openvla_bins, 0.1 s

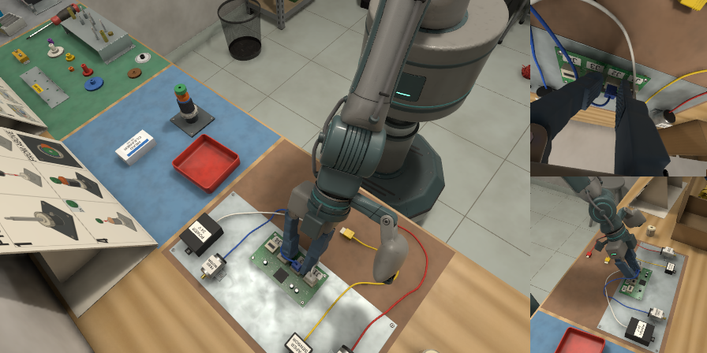R 73 158 623, -20 81 55, 77 48 -42, 24. Camera 650, -9 -53 -84

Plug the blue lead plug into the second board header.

129 124 124 128 128 128 69
